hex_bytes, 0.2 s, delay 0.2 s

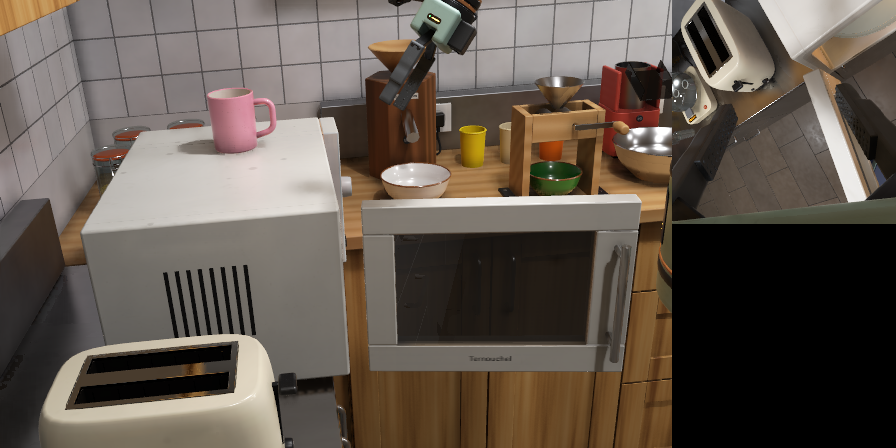R 65 231 929, -56 82 -14, 26 33 91, 80. Camera 1567, -2 40 92, 100 6 0

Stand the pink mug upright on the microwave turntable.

9519CE8EB8068EE754001
